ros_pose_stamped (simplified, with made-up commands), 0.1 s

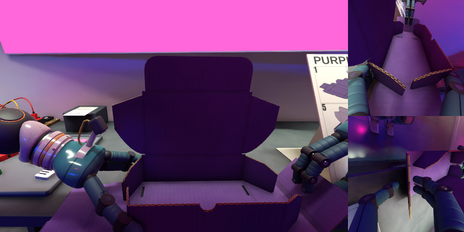R 450 -247 38, -1 60 -80, -3 80 60, 29, tips 0 -23 146, 12 23 147, -12 22 147. L 448 51 35, -2 -89 -46, -100 -2 8, 126, tips 0 83 141, 12 -72 146, -12 -67 145. Base. Head 0 17. Camera 201 0 246, 96 0 -30, 0 -100 0
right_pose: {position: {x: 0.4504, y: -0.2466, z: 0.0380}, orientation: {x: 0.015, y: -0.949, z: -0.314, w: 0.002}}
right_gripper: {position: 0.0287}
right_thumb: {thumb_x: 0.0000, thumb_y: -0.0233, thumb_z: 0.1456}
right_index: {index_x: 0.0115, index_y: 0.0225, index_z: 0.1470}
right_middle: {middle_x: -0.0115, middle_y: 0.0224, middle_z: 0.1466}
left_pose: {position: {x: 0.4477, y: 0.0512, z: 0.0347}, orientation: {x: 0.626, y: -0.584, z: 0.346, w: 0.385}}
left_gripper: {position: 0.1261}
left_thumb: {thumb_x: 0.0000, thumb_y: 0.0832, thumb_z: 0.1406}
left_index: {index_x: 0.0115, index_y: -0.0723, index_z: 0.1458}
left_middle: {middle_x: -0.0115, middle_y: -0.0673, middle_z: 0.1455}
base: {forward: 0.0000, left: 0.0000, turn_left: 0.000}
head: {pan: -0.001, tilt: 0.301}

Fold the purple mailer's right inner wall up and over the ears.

right_pose: {position: {x: 0.4494, y: -0.2421, z: 0.0320}, orientation: {x: 0.014, y: -0.958, z: -0.287, w: 0.003}}
right_gripper: {position: 0.0297}
right_thumb: {thumb_x: 0.0000, thumb_y: -0.0237, thumb_z: 0.1457}
right_index: {index_x: 0.0115, index_y: 0.0230, index_z: 0.1471}
right_middle: {middle_x: -0.0115, middle_y: 0.0235, middle_z: 0.1469}
left_pose: {position: {x: 0.4476, y: 0.0513, z: 0.0348}, orientation: {x: 0.625, y: -0.583, z: 0.345, w: 0.386}}
left_gripper: {position: 0.1206}
left_thumb: {thumb_x: 0.0000, thumb_y: 0.0749, thumb_z: 0.1445}
left_index: {index_x: 0.0115, index_y: -0.0724, index_z: 0.1463}
left_middle: {middle_x: -0.0115, middle_y: -0.0501, middle_z: 0.1486}
base: {forward: 0.0000, left: 0.0001, turn_left: 0.000}
